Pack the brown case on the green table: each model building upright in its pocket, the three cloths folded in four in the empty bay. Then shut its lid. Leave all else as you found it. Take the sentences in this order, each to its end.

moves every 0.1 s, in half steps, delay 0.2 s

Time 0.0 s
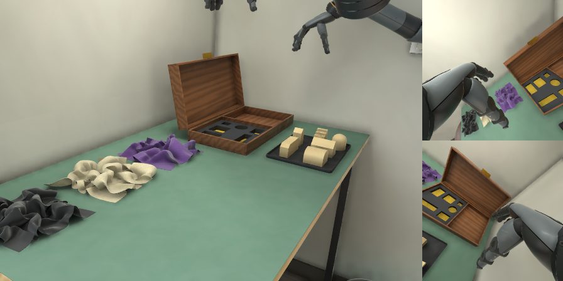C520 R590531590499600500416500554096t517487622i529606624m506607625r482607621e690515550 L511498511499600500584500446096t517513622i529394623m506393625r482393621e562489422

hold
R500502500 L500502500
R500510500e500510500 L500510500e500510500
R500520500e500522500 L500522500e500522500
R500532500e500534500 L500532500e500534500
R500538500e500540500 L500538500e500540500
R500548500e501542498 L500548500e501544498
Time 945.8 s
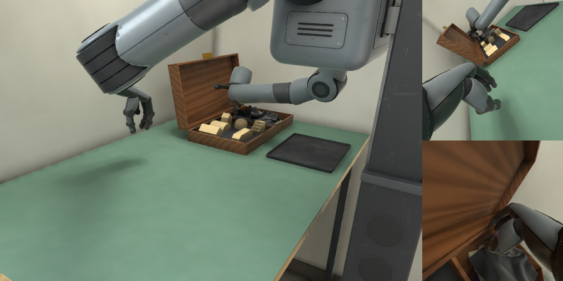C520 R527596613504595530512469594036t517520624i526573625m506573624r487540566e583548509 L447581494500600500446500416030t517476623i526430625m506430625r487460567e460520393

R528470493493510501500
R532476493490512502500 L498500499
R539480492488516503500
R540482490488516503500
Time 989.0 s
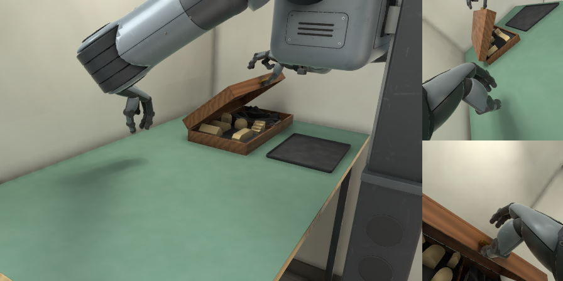C520 R542553573440571537440429538060t517509624i527585625m506585625r487540567e648511491 L447581494500600500446500416030t517476623i526430625m506430625r487460567e460520393

R503504499
R506508496t500502500
R510514494502500501500e508476515
R511518492t500501500e509470519
R513522491
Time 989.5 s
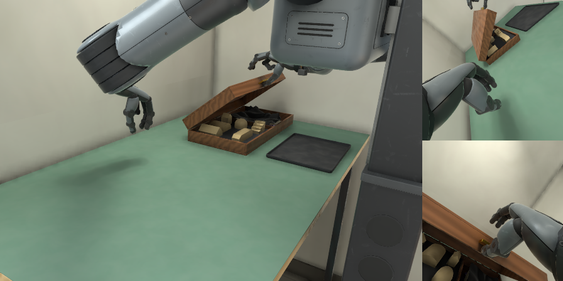C520 R542554573440571537440429538059t517510624i527585625m506585625r487540567e649510491 L447581494500600500446500416030t517476623i526430625m506430625r487460567e460520393

R515524492502500501500
R516526490t500501499
R515524492501500503500
R515526492
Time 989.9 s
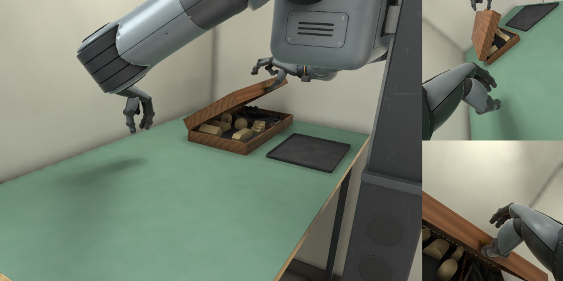C520 R545559571439570538441428537059t517509624i527585625m506585625r487540567e651504495 L447581495500600500446500416030t517476623i526430625m506430625r487460567e460520393

R515526492t500501500
R513526491502500501500
R512526493
R511526494501500503500
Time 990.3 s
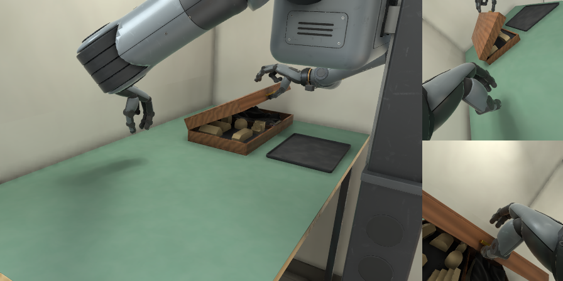C520 R548564569438569539442427537060t517508623i527585625m506585625r487540567e651501497 L447581495500600500446500416030t517476623i526430625m506430625r487460567e460520393

R510526494
R510526494t500503501
R509522495
R506516496502500501500
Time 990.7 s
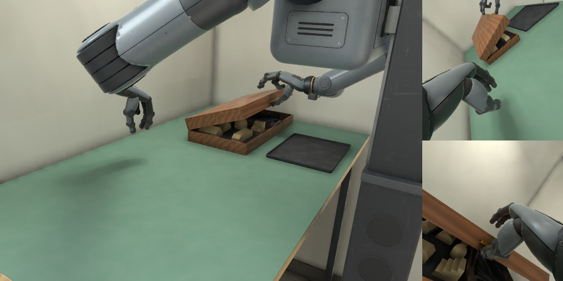C520 R551570568437567539443426536061t517507623i527585625m506585625r487540567e650502499 L447581495500600500446500416030t517476623i526430625m506430625r487460567e460520393

R504512497
hold
R500502500t500504500
R500500500
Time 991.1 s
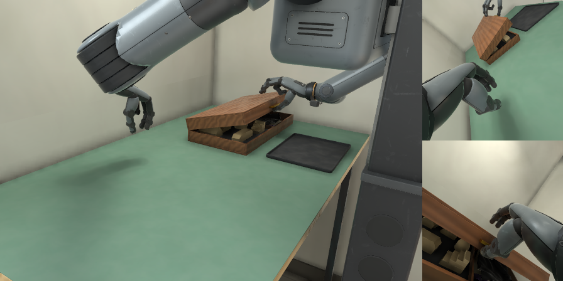C520 R552574567437567540444425535061t517508624i527585625m506585625r487540567e650503499 L447581494500600500446500416030t517476623i526430625m506430625r487460567e460520393

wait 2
R500500500
R500504500
R501506498t500503499
R501508498
R504510497e498498510
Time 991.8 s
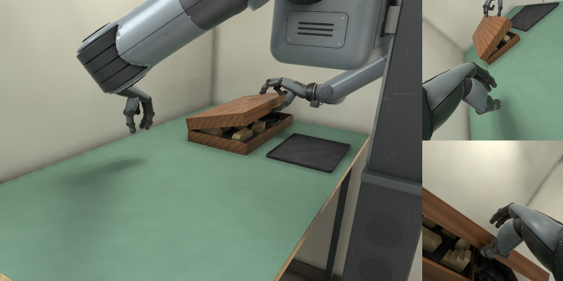C520 R553575567437567540444425535060t517508624i527585625m506585625r487540567e649503500 L447581495500600500446500416030t517476623i526430625m506430625r487460567e460520393

R504510497e498498510
R504510497e497502505
R504512495498500499500e497506501
R504512495t500502501
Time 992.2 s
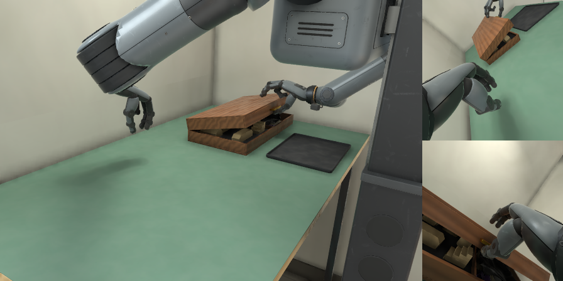C520 R553577566437567540444425535059t517509623i527585625m506585625r487540567e649503501 L447581495500600500446500416030t517476623i526430625m506430625r487460567e460520393

R504514497
R504514497t500502501
R504514497
R504514497
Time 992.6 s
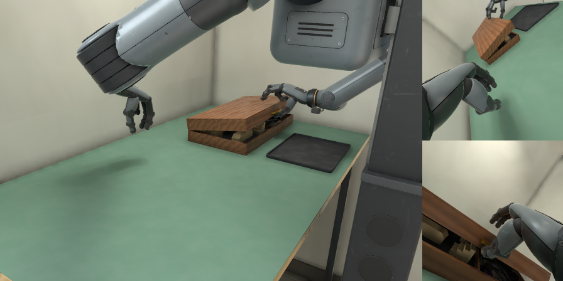C520 R554580566437567539443426536060t517509624i527585625m506585625r487540567e648505501 L447581495500600500446500416030t517476623i526430625m506430625r487460567e460520393

R504512497
R504512497
R503514499
R503514499t500502499
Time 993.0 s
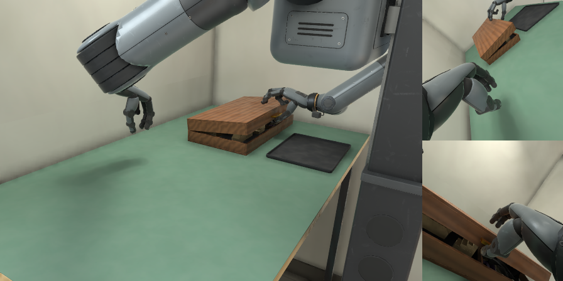C520 R555584565437567539444426536060t517509624i527585625m506585625r487540567e648506502 L447581495500600500446500416030t517476623i526430625m506430625r487460567e460520393

R504514497
R503514499
R503514499
R503514499t500502500
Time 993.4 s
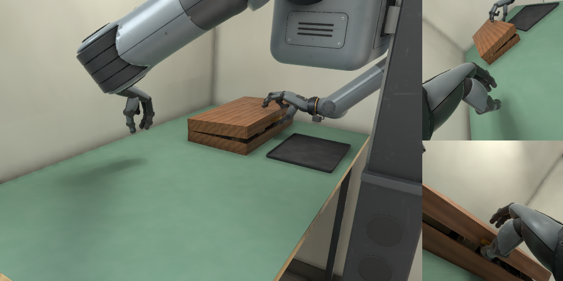C520 R555587565437567539443426536060t517509623i527585625m506585625r487540567e647508502 L447581495500600500446500416030t517476623i526430625m506430625r487460567e460520393

R501512498
R501512498
R501512498
R500510500
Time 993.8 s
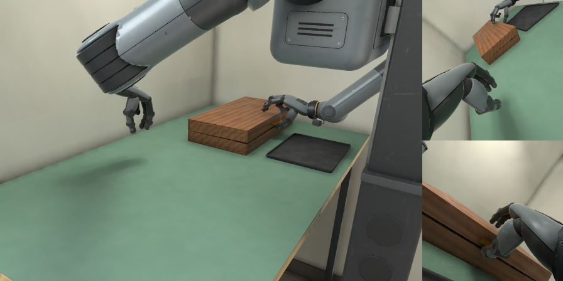C520 R555590565437567539444426536060t517508623i527585625m506585625r487540567e646510502 L447581495500600500446500416030t517476623i526430625m506430625r487460567e460520393

R500510500t500501501
R502508501t500499500
hold
R501502498
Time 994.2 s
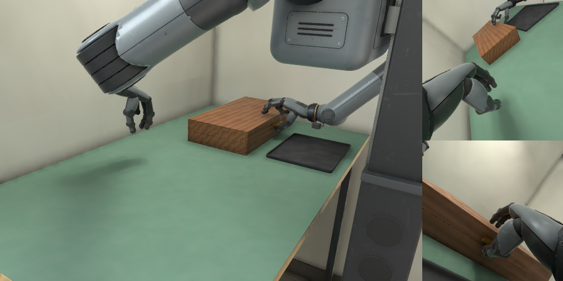C520 R555593565437567539444426536058t517510623i527585625m506585625r487540567e645512503 L447581494500600500446500416030t517476623i526430625m506430625r487460567e460520393

Rt500499500
hold
R500500500
Rt500498500i500502500m500503500 Lt500503500i500497500m500497500
R506500496t500492500i501508500m500508500 L502494496500498500500t500509500i501491500m500491500
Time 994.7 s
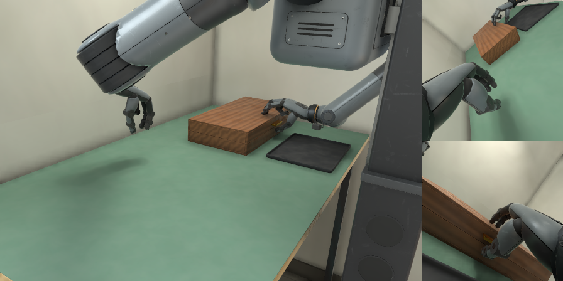C520 R556593564437567539443426536060t517508623i527585625m506585625r487540567e644512503 L447581494500600500446500416030t517476623i526430625m506430625r487460567e460520393

R513498491t500490500i501509500m500510500 L502486490t500514500i501486500m500486500
R520496485 L504476482500496500500t500517500i502484500m500483500
R526490483 L505470476500494500500t500518500i502483500m500483500
R526480483500500496500i500501500 L507468466500490500500
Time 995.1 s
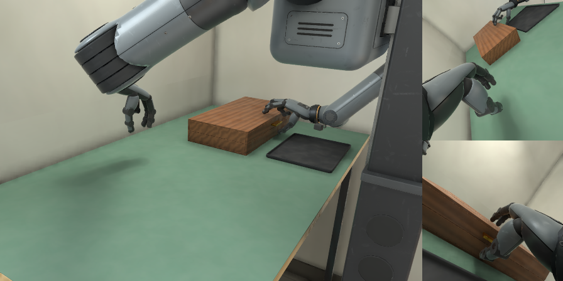C520 R558593563437567539443426536076t517501623i528593625m506593625r487540567e645511502 L448579493500600500447500415051t517486624i527419625m506419625r487460567e460520392

R522470486497500492500e522452495 L510470456500488500500
R516458490494500490500e523446493 L511472452501490498500t500502500
R511452492492500489500e523442489 L510472451501490498500
R504450491492498489500e522454473 L510472451500488500500
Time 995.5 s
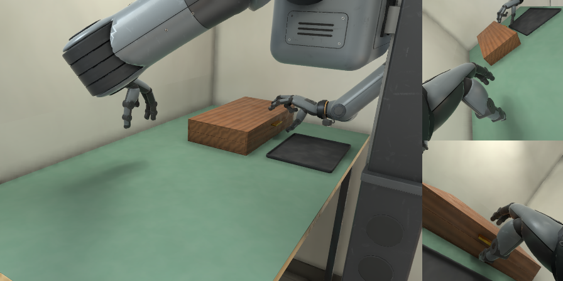C520 R563588560440570538440429537080t516498623i528595625m506595625r487540567e649504500 L450572485499600500454500411080t517502623i528405625m506405625r487460567e460519382

R501450489492498489500e521492423 L510474451498488499500
R501452494493498488500e511530388 L512476450498486499500
R502456496491500487500e498540395 L511476448500484500500
R499460497491500487500e492532428 L511480448500484500500
